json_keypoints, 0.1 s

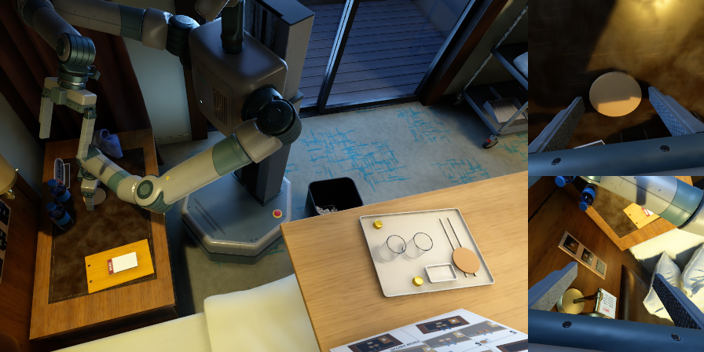R 558 -113 987, 55 21 -81, -36 93 0, 124. L 560 -256 515, 20 -16 -97, 62 79 0, 106. Base. Camera 588 657 1769, -42 -37 -83, -75 66 9
{"right": {"points": [492.4, -139.3, 1084.2, 584.0, -180.8, 986.7, 531.7, -46.2, 987.2]}, "left": {"points": [535.6, -237.2, 631.3, 598.8, -206.9, 515.3, 521.0, -306.1, 515.5]}, "base": [0.0, 0.0, 0.000]}

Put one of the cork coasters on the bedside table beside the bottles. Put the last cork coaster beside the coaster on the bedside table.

{"right": {"points": [492.3, -139.4, 1084.1, 583.9, -180.8, 986.6, 531.6, -46.3, 987.2]}, "left": {"points": [533.1, -235.8, 651.0, 596.9, -203.6, 535.0, 518.0, -305.9, 535.2]}, "base": [-0.1, 0.0, 0.000]}
